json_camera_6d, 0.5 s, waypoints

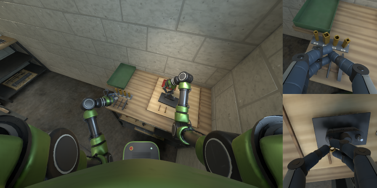R 233 -16 842, 0 53 85, 90 37 -23, 1, tips 0 -9 145, 12 8 147, -12 11 147. L -220 13 770, 14 -27 95, 98 15 -10, 0, tips 0 5 145, 12 -4 146, -12 -4 146. Base. Head 0 58. Camera 848, 0 -53 -85
{"right": {"position": [0.233, -0.016, 0.842], "rotation": [0.434, -0.763, 0.479, 0.901, 0.370, -0.228], "gripper": 0.001, "thumb": [0.000, -0.009, 0.145], "index": [0.012, 0.008, 0.147], "middle": [-0.012, 0.011, 0.147]}, "left": {"position": [-0.220, 0.013, 0.770], "rotation": [0.121, -0.949, -0.290, 0.983, 0.154, -0.096], "gripper": 0.000, "thumb": [0.000, 0.005, 0.145], "index": [0.012, -0.004, 0.146], "middle": [-0.012, -0.004, 0.146]}, "base": [0.000, 0.000, 0.000], "head": [0.000, 1.011]}

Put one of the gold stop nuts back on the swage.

{"right": {"position": [0.233, -0.003, 0.865], "rotation": [0.434, -0.764, 0.478, 0.901, 0.370, -0.228], "gripper": 0.000, "thumb": [0.000, -0.003, 0.142], "index": [0.012, 0.006, 0.145], "middle": [-0.012, 0.005, 0.144]}, "left": {"position": [-0.220, 0.013, 0.770], "rotation": [0.121, -0.949, -0.290, 0.983, 0.154, -0.096], "gripper": 0.001, "thumb": [0.000, 0.002, 0.144], "index": [0.012, -0.003, 0.146], "middle": [-0.012, -0.003, 0.146]}, "base": [0.000, 0.000, 0.000], "head": [0.000, 1.010]}
